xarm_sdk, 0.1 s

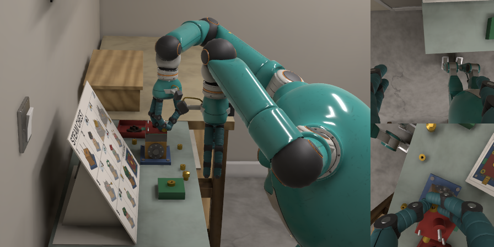R 444 -119 119, -1 0 -100, 84 54 -1, 0, tips 0 -9 144, 12 -1 141, -12 15 147. L 316 310 220, 0 -1 -100, 0 -100 1, 126, tips 0 75 145, 12 -74 147, -12 -74 147. Camera 350 1574 792, 2 -93 -36, -100 -4 4
right.set_servo_cartesian([443.6, -119.1, 118.8, -179.5, -0.4, 122.4])
right.set_gripper_position(0)
right.move_thumb(0.0, -9.2, 144.0)
right.move_index(11.5, -0.8, 141.4)
right.move_middle(-11.5, 14.6, 147.0)
left.set_servo_cartesian([315.5, 310.1, 219.9, 179.6, -0.1, 0.0])
left.set_gripper_position(850)
left.move_thumb(0.0, 75.1, 145.4)
left.move_index(11.5, -74.0, 146.6)
left.move_middle(-11.5, -74.0, 146.6)

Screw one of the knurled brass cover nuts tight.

right.set_servo_cartesian([444.6, -121.0, 117.7, -179.5, 0.1, 122.4])
right.move_thumb(0.0, -10.2, 144.0)
right.move_index(11.5, 0.2, 141.4)
right.move_middle(-11.5, 15.6, 147.0)
left.set_servo_cartesian([315.9, 309.5, 219.9, 179.6, -0.1, 0.0])
